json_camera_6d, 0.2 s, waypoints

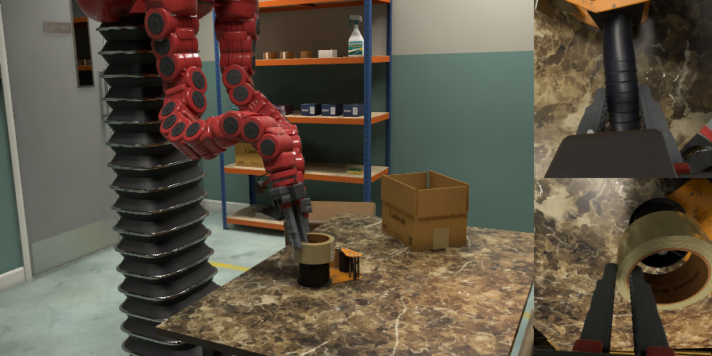R 79 151 1371, 25 97 -4, 70 -15 70, 13. L 93 196 1586, 13 99 -10, -96 10 -27, 29. Camera 535, -3 -98 -20
{"right": {"position": [0.079, 0.151, 1.371], "rotation": [-0.673, 0.204, 0.711, 0.695, -0.153, 0.702], "gripper": 0.013}, "left": {"position": [0.093, 0.196, 1.586], "rotation": [0.257, -0.131, -0.958, -0.957, 0.101, -0.270], "gripper": 0.029}}

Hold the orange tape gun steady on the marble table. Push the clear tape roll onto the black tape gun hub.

{"right": {"position": [0.080, 0.153, 1.372], "rotation": [-0.672, 0.208, 0.711, 0.696, -0.154, 0.702], "gripper": 0.000}, "left": {"position": [0.093, 0.196, 1.586], "rotation": [0.259, -0.130, -0.957, -0.957, 0.103, -0.272], "gripper": 0.000}}
